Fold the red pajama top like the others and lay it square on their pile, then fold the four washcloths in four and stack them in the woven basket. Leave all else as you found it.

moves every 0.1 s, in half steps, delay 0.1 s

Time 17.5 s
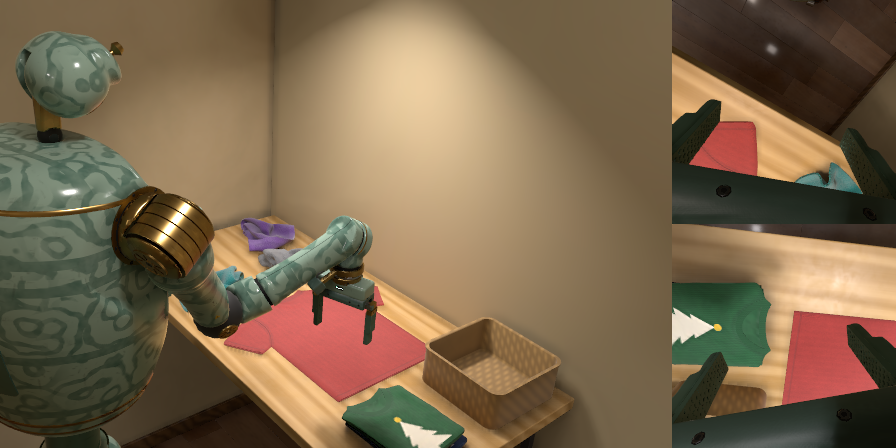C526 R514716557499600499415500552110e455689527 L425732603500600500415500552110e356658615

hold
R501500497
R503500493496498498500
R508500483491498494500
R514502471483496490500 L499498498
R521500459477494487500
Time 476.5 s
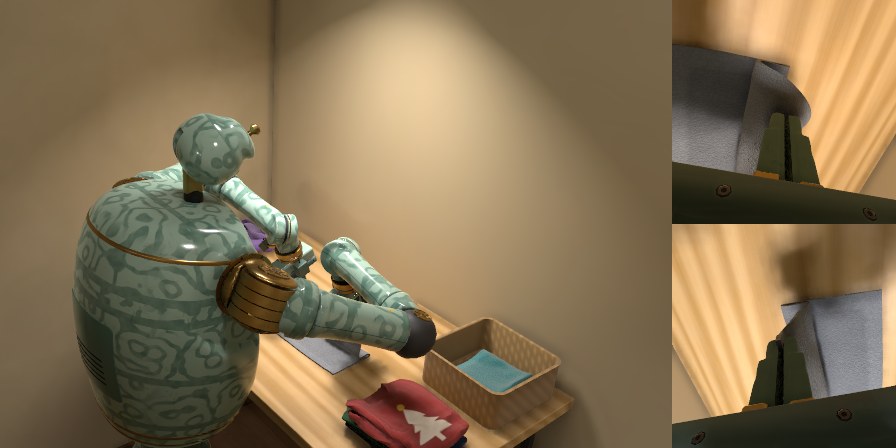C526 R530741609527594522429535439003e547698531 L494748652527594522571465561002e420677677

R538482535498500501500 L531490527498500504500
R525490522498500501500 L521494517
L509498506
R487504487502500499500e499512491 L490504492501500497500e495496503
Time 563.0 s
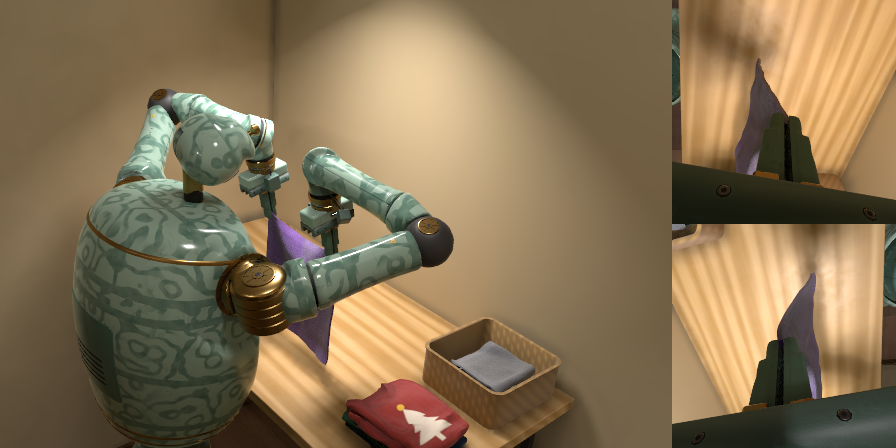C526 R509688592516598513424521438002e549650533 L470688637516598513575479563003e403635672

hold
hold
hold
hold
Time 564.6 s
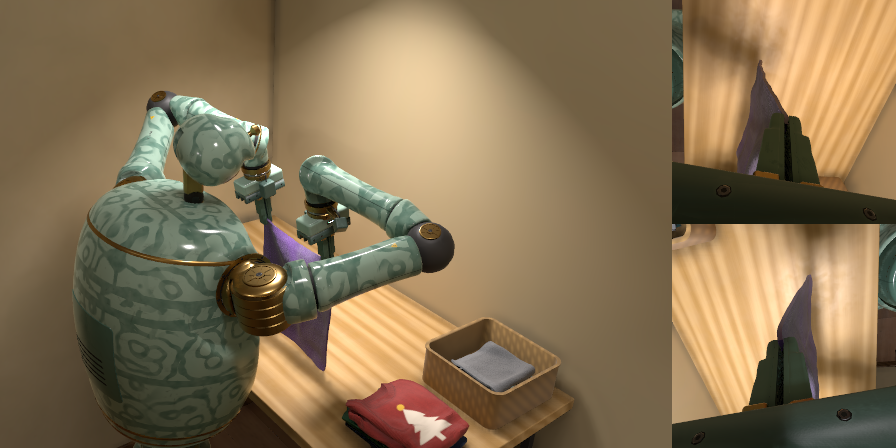C526 R507693589515598513425520437002e550653533 L468693636516598513575479563003e402636673

R503526501 L502528503
R511530509 L511530509
R520532515 L521532517
R525534519 L525534522
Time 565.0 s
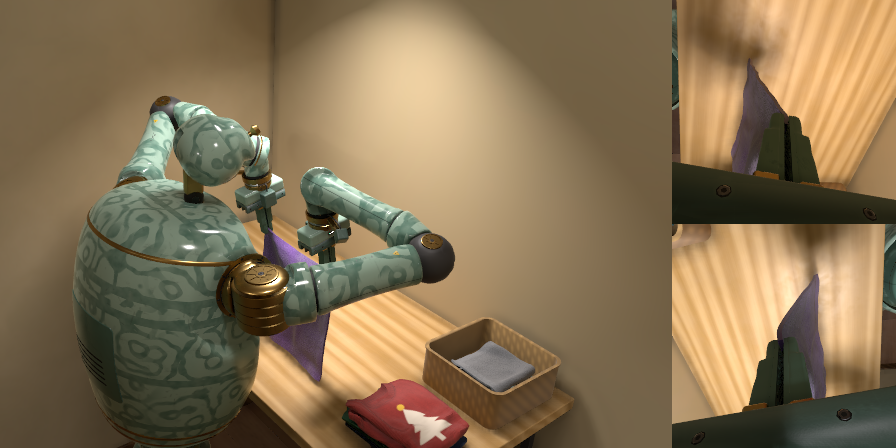C526 R508699590515598513425520437002e551658533 L469699637516598513575479563003e403640674

R529534524 L529534524
R528534527 L530532526
R531532527 L531532527
R533530531e498546504 L534530528
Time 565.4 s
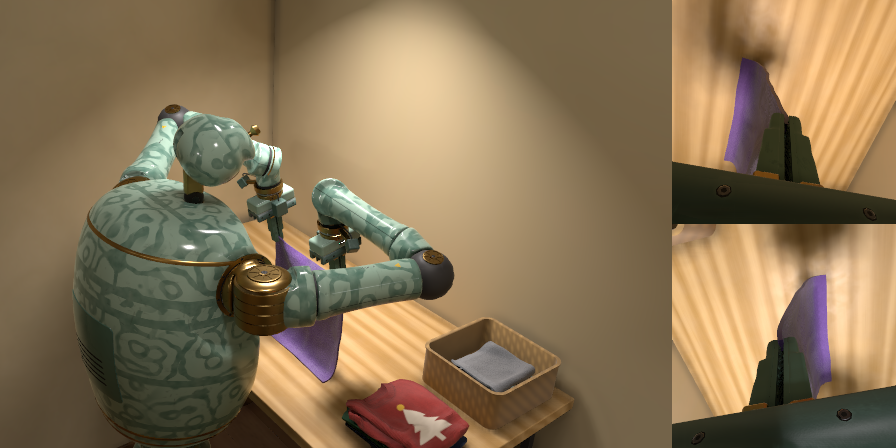C526 R515707596515598512425519437002e552667534 L476707643516598513575480563003e407646676

R536530531 L536530531
R536530531 L537530533
R536530531 L536530531
R536528531 L536528528
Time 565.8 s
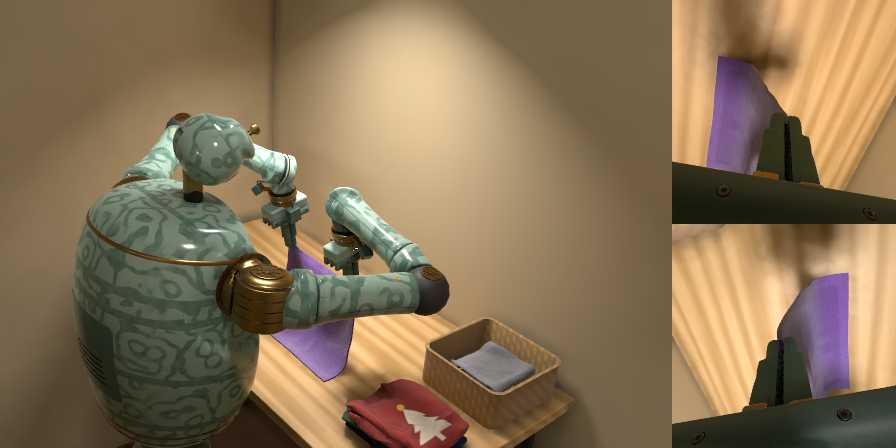C526 R523714602515598512425519437002e551676535 L484714650516598513575480563003e412651677

R536528531 L535530530
R535532530 L535532530
R533532531503498498500e488544508 L535532530
R533532531e485544510 L534532528
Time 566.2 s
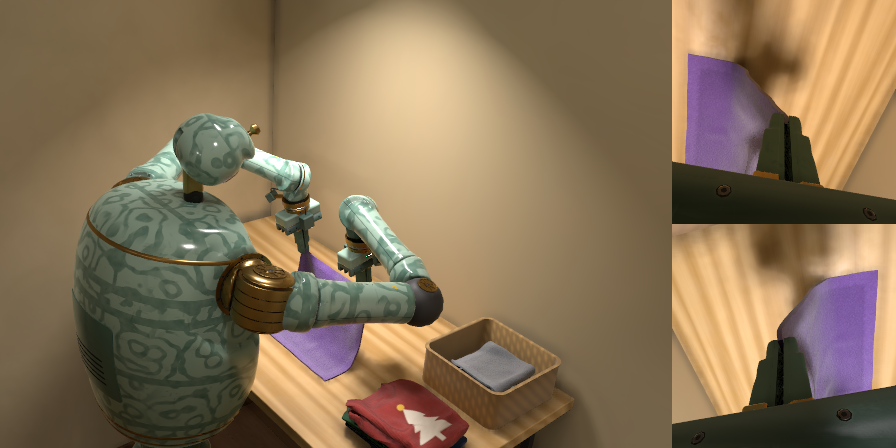C526 R531721609515598512425519437002e549684536 L492721657516598513575480563003e417657677

R533532531502500499500e486536512 L534532528
R533532531e485530513 L534532528
R533532531e485530513 L534534528
R535532530 L534532528
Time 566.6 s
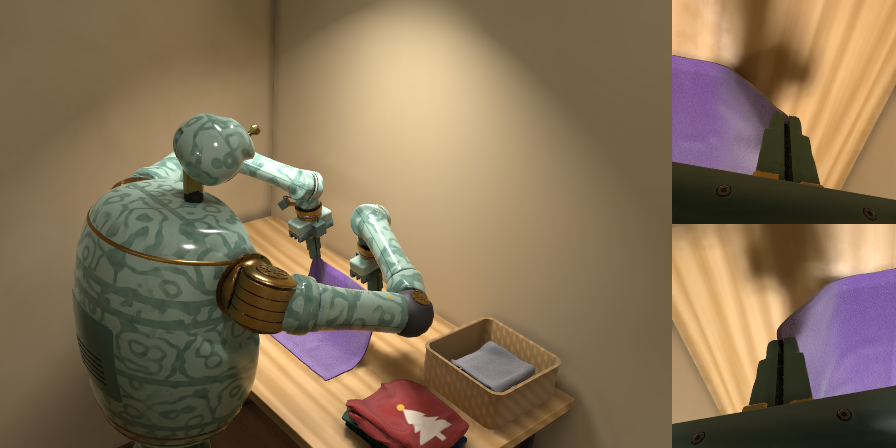C526 R539729616516598512425520437002e546692539 L500729663516598513575480563003e422663677

R533534531503500498500 L534534528
R536536531505500497500 L535538530502498496500
R538542535505500497500 L537542533504498495500
R539544536505500494500 L540546533504500495500
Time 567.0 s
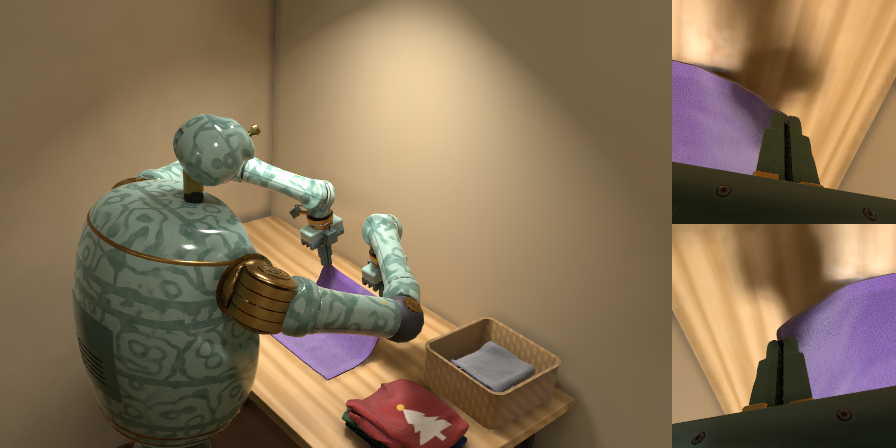C526 R547738622516598513425521437002e542698543 L508737670517598514574478563003e428669675

R538542535505500494500 L539544532504500495500
R533536531507500495500 L534538528505500494500
R522524521507500495500 L522524519
L507508507502500496500
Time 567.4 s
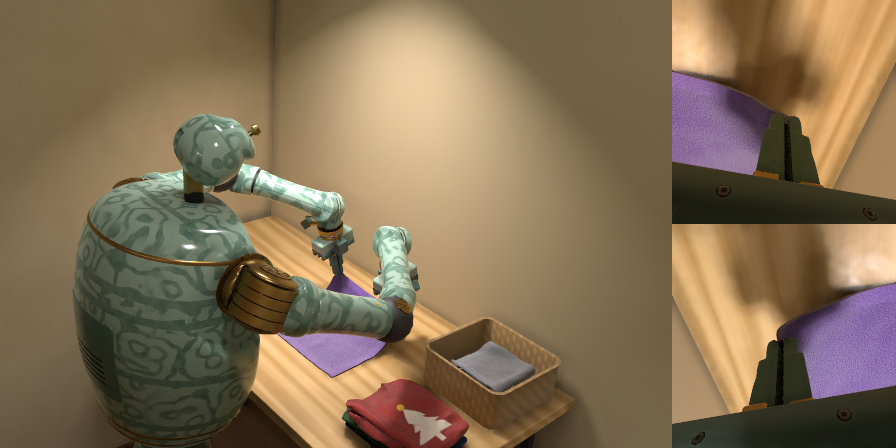C526 R555747629519597516425525438002e538702548 L516747677520597516574474562003e435676672

R488486489 L488486489e486484507
R470470474 L470470474
R459464465498500501500 L459464465
R454468461 L455468463499500503500
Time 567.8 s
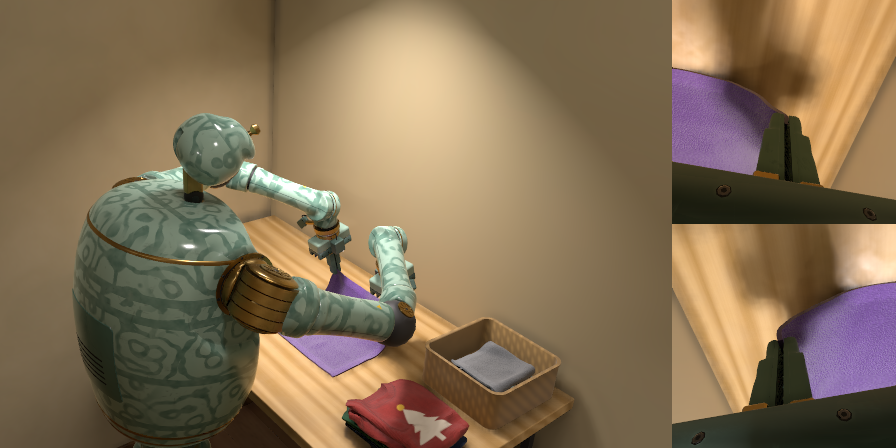C526 R552744626521596517426527438002e539702545 L513743674522596517573472562003e432674673

R459476465 L460476467
R464484469 L465484470
R466488472500500500500 L468490471500500500500
R469490475 L470492474501500497500
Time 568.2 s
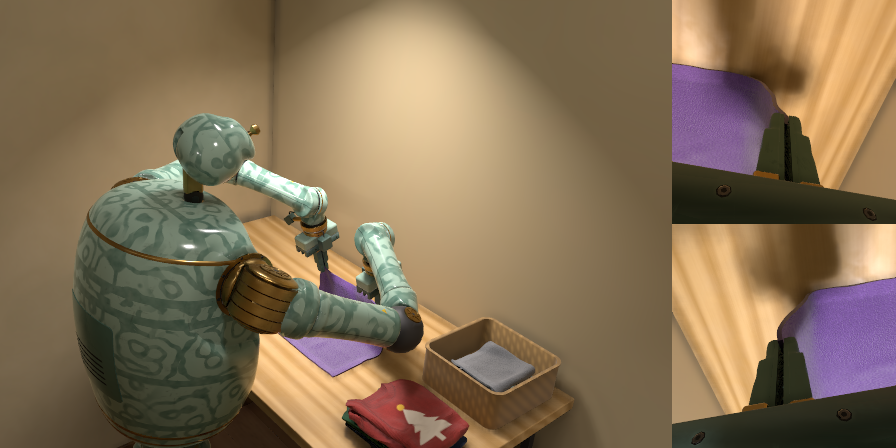C526 R543739619520596517426527438002e542702539 L504739667521596517574473562003e426670676

R471492476502498499500 L473492478
R474494476 L475494478
R478496479499500498500 L476496480502498499500
R479498483 L479498483
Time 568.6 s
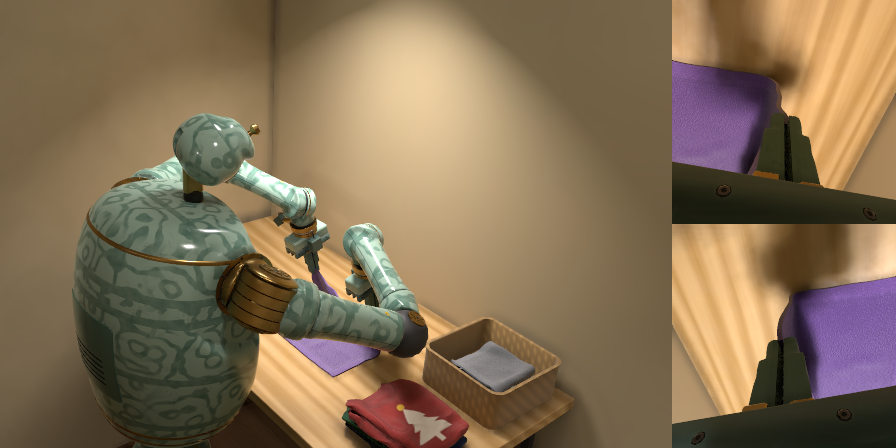C526 R537738614521596518427528438002e544701535 L498738662522596518573472562003e421669677

R481498486 L483498485
R487498487502500499500 L487498487
R492498491 L493498493
hold
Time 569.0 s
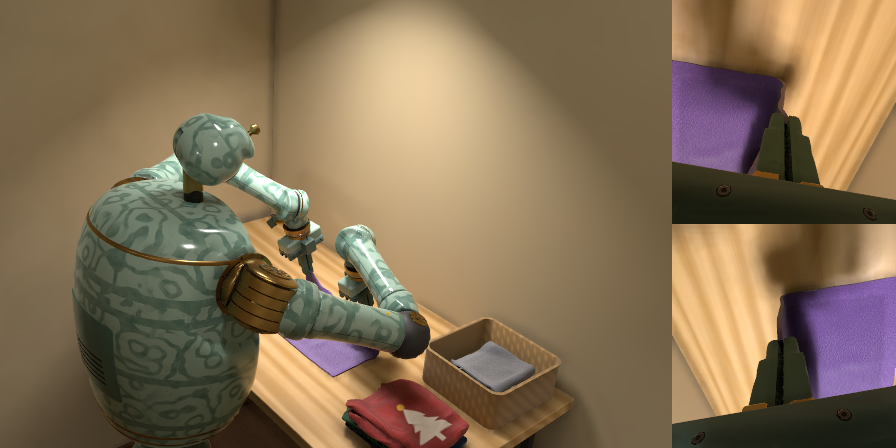C526 R534738611522596518427529439002e545701534 L495737659522596518573471562003e419668678

hold
hold
L499498498502500499500
hold
hold
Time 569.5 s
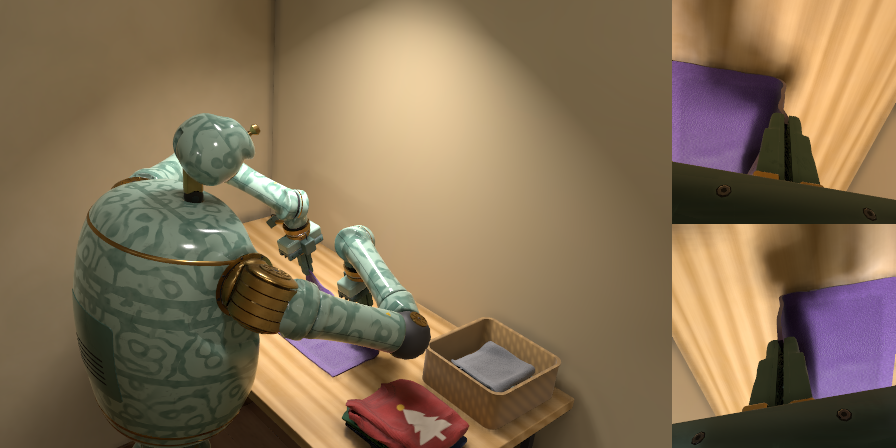C526 R534738611522596518427529439002e545701534 L495737659522596519573471562003e419668678

hold
R495500493 L493502493
R488502486 L485504489502502499500
R482504481502500499500 L479506483
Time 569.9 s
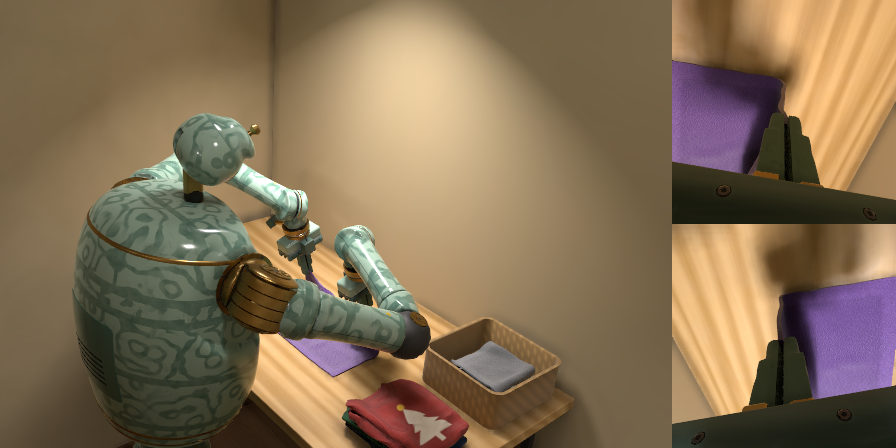C526 R533738611522596518427529439002e545701533 L494738658523596519573471562003e418668678

R477508477503502498500e500514486 L474508479502502496500
R475512474502502496500e499516484 L470512477e485502503
R472516473502500496500 L468516474503502498500
R472520473502500496500 L469520473505502497500
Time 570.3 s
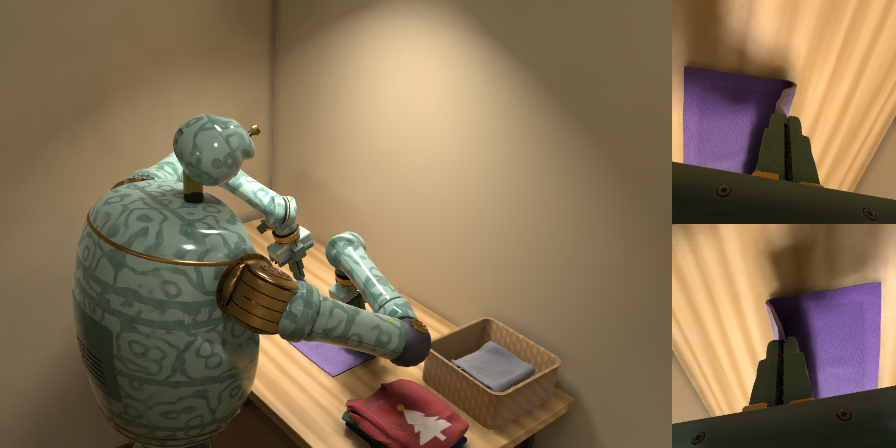C526 R529740606524595520427531440002e545703530 L489740654525595520573468560003e415669679

R470524474504500495500 L470524474504500495500
R473526478504500495500 L473528478504500495500
R473532478504500495500 L473532478505500494500
R475534478505500497500 L475534478505500494500
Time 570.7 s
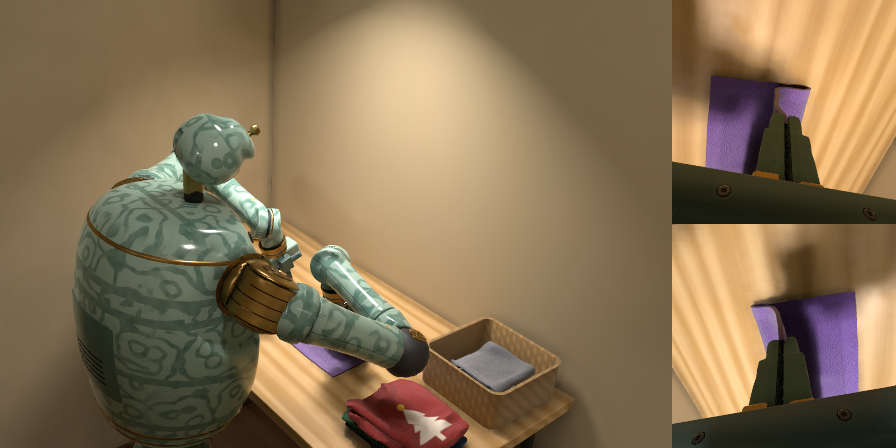C526 R522745601528593523428536441002e544707527 L482745649528593523573464558003e413673679

R476534480505500497500 L476536480504500495500
R478536481504500495500 L479536483504500495500
R479536483504500495500 L480538485504500495500
R484536487504500495500 L487536487502500496500
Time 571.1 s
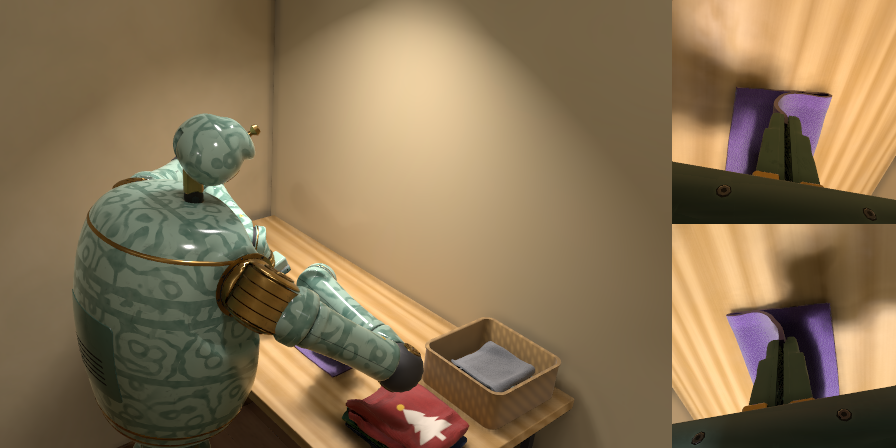C526 R517753596531592526429540442002e541713523 L477753645532591526571459557003e412679679

R492532491 L492532491502500496500
R494526495502500499500 L494526495
R496520498502500499500 L495520496502500499500
R499510498502500499500
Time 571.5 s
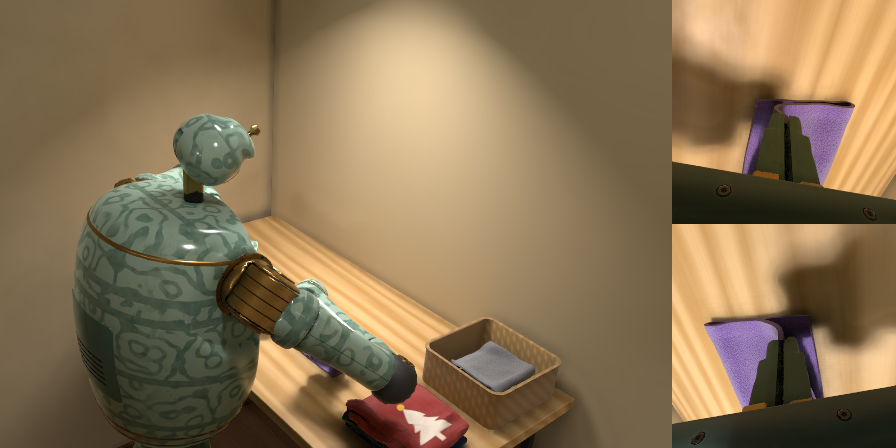C526 R515761594533590527430543443002e538718520 L475761643534590528570456557003e411685678

R499502498 L499502498
L500500500
hold
hold
hold
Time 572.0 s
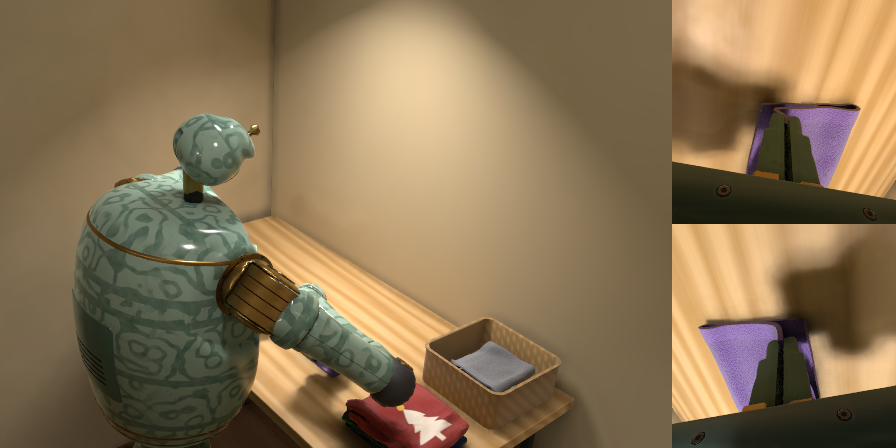C526 R515762594534590528430544443002e538718519 L474762643534590528570456556003e412686678

R500500500500500500521 L500498500500500500521
hold
hold
L499500498
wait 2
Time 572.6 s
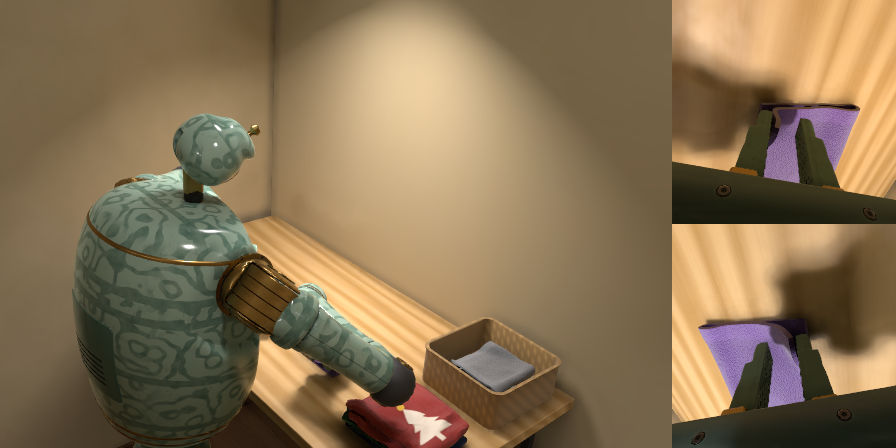C526 R515762594534590528430544443023e538718519 L474762642534590528570456556024e412686678

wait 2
R499494498 L500494500
R499484498 L499484498
R498476497498500501500 L497476499498500501500
R496472498 L497472499497498502500
